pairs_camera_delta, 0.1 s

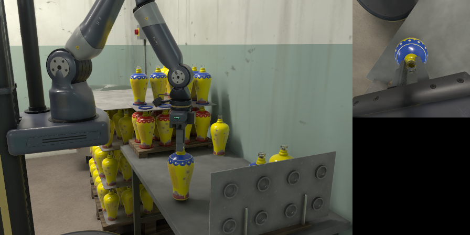R 14 91 972, 0 97 23, 22 -23 95, 20. Base. Camera 504, -1 -97 -23

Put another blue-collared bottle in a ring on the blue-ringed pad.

position x=-3 y=-43 z=+12 rotation rx=+0.0 ry=-3.2 rz=-1.0 grip=-20 | base forward=+0 left=+0 turn_left=+0.0
